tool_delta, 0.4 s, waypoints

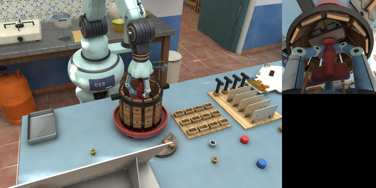R 2 526 729, 0 100 0, -50 0 -87, 23, tips 0 -19 144, 19 8 144, -16 11 144. Base. Camera 687, 0 59 81, 100 -1 0

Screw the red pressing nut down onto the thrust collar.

R500500500500500519485t500525485i462485471m531480474 B500500500
